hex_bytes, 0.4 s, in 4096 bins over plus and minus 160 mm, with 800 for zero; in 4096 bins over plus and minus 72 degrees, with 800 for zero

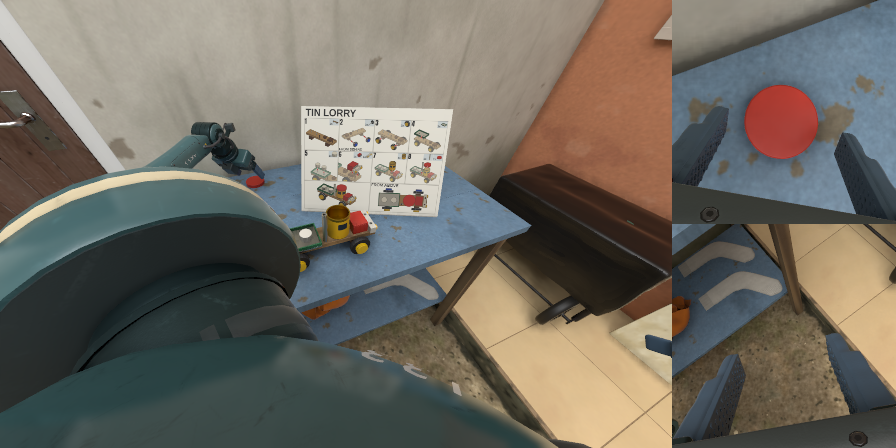R 490 341 105, 5 77 64, 100 1 -9, 62. L -300 414 683, 14 85 51, 97 -1 -25, 81. Base. Head 50 44. Camera 465, 0 69 72, 100 0 0

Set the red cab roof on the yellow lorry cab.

8008008008008008006F97E38009A0800800800437800800800800800
